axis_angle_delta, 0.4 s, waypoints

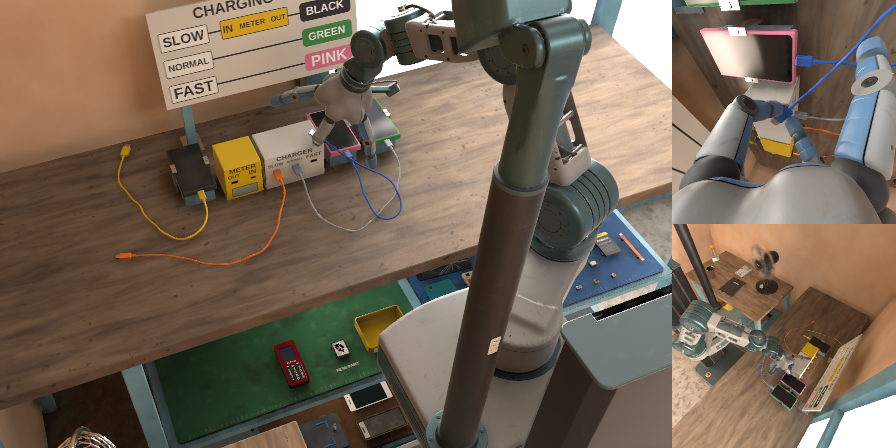R 599 105 109, 28 28 -92, -70 72 0, 11, tips 0 -15 158, 111 0 148, 0 16 157, -111 0 148. Base. Camera -489 534 1123, 62 -26 -74, -38 -92 0

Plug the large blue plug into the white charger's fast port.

position: -0.1 -0.1 -0.5; gripper: 0.0; thumb: 0.0 0.3 -0.1; index: 0.0 0.0 0.0; middle: 0.0 -0.5 -0.2; ring: 0.0 0.0 0.0
base: 0.0 0.0 0.0
